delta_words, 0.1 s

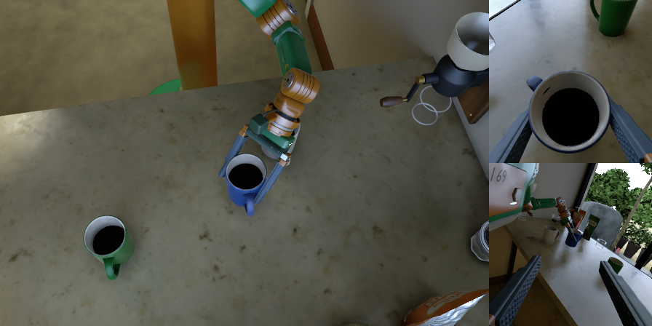R -425 694 719, 83 13 -55, -50 -25 -83, 80. L 19 853 351, -44 71 -55, -78 0 63, 78. Camera 942, 3 91 42, 100 -3 0

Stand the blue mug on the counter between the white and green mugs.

R away 1 tipaway 0 L left 31 up 1 away 32 cw 4 tipleft 1 close 10
